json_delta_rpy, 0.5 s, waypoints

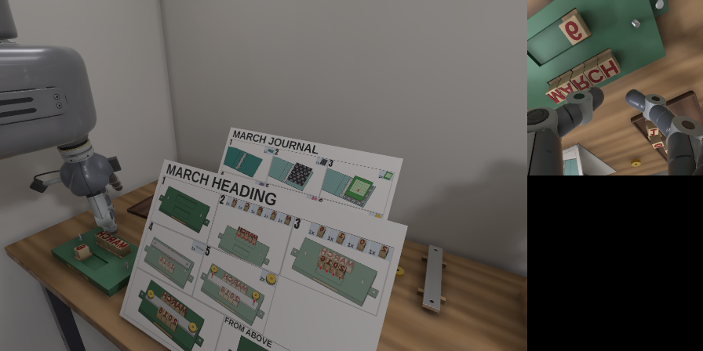R 306 244 873, 17 -1 -99, 51 86 8, 25, tips 0 -25 176, 30 122 159, 0 23 178, -30 125 157. Base. Camera -3 -373 1265, 78 47 -42, 52 -85 2

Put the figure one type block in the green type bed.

{"arm": {"position": {"x": 89.1, "y": 7.3, "z": -0.3}, "rotation": {"roll": 4.9, "pitch": 3.2, "yaw": 63.1}, "grip": 0.17, "thumb": {"thumb_x": 0.0, "thumb_y": -0.4, "thumb_z": 0.1}, "index": {"index_x": 0.0, "index_y": 3.2, "index_z": -3.2}, "middle": {"middle_x": 0.0, "middle_y": 0.3, "middle_z": 0.1}, "ring": {"ring_x": 0.0, "ring_y": -0.2, "ring_z": 0.1}}, "base": {"forward": -0.1, "left": 0.0, "turn_left": 0.0}}
